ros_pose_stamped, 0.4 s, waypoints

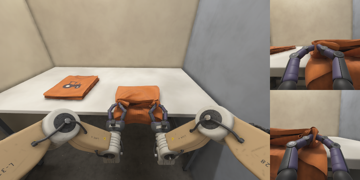R 573 -125 845, 91 1 41, 1 -100 1, 0, tips 0 -10 144, 0 6 143. L 578 99 847, 91 1 41, 1 -100 0, 0, tips 0 11 143, 0 -5 142. Base. Head 0 31. Camera 135 0 1218, 85 0 -53, 0 -100 0
right_pose: {position: {x: 0.5726, y: -0.1252, z: 0.8446}, orientation: {x: -0.542, y: -0.006, z: -0.840, w: 0.004}}
right_gripper: {position: 0.0001}
right_thumb: {thumb_x: 0.0000, thumb_y: -0.0104, thumb_z: 0.1438}
right_index: {index_x: 0.0000, index_y: 0.0064, index_z: 0.1433}
left_pose: {position: {x: 0.5779, y: 0.0985, z: 0.8467}, orientation: {x: -0.542, y: -0.001, z: -0.840, w: 0.003}}
left_gripper: {position: 0.0000}
left_thumb: {thumb_x: 0.0000, thumb_y: 0.0108, thumb_z: 0.1433}
left_index: {index_x: 0.0000, index_y: -0.0050, index_z: 0.1415}
base: {forward: 0.0000, left: 0.0000, turn_left: 0.000}
head: {pan: 0.000, tilt: 0.549}

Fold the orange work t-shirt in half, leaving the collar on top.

right_pose: {position: {x: 0.5720, y: -0.1251, z: 0.8436}, orientation: {x: -0.542, y: -0.006, z: -0.840, w: 0.004}}
right_gripper: {position: 0.0000}
right_thumb: {thumb_x: 0.0000, thumb_y: 0.0180, thumb_z: 0.1259}
right_index: {index_x: 0.0000, index_y: -0.0319, index_z: 0.1143}
left_pose: {position: {x: 0.5768, y: 0.0985, z: 0.8454}, orientation: {x: -0.540, y: -0.004, z: -0.842, w: 0.006}}
left_thumb: {thumb_x: 0.0000, thumb_y: -0.0172, thumb_z: 0.1260}
left_index: {index_x: 0.0000, index_y: 0.0299, index_z: 0.1163}
head: {pan: 0.000, tilt: 0.551}
